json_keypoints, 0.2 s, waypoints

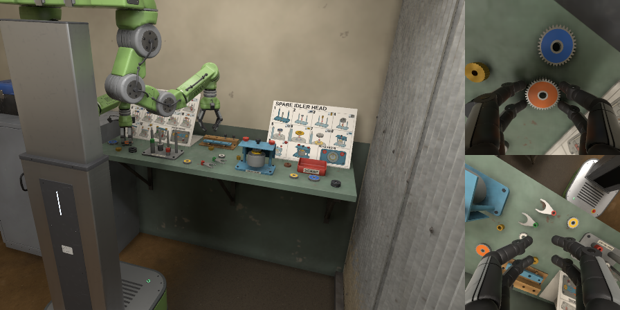R 435 -328 170, 0 0 -100, -50 86 0, 29, tips 18 -23 147, 18 22 146, -18 22 146, -18 -23 146. L 479 162 16, 0 0 -100, 86 50 0, 52, tips 19 34 146, 18 -34 146, -18 -34 146, -18 35 146. Base. Camera -944 -836 626, 89 25 -37, 29 -96 4
{"right": {"points": [435.1, -327.9, 290.3, 447.2, -349.4, 170.3, 422.5, -306.8, 170.3], "thumb": [18.4, -22.7, 146.6], "index": [18.4, 22.5, 146.4], "middle": [-18.4, 22.5, 146.4], "ring": [-18.4, -22.9, 146.4]}, "left": {"points": [479.4, 161.7, 136.2, 510.4, 179.8, 16.2, 448.2, 143.6, 16.2], "thumb": [18.7, 33.6, 146.4], "index": [18.4, -34.3, 146.5], "middle": [-18.4, -34.2, 146.4], "ring": [-18.4, 34.6, 146.2]}, "base": [0.0, 0.0, 0.000]}

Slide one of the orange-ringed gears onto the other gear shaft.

{"right": {"points": [434.7, -328.0, 290.4, 446.8, -349.5, 170.4, 422.0, -306.8, 170.4], "thumb": [18.4, -23.0, 146.2], "index": [18.4, 22.8, 146.5], "middle": [-18.4, 22.8, 146.5], "ring": [-18.4, -23.3, 146.5]}, "left": {"points": [479.3, 162.2, 131.6, 506.0, 177.7, 11.7, 452.9, 146.7, 11.6], "thumb": [18.7, 28.6, 146.4], "index": [18.4, -29.3, 146.5], "middle": [-18.4, -29.2, 146.4], "ring": [-18.4, 29.6, 146.2]}}
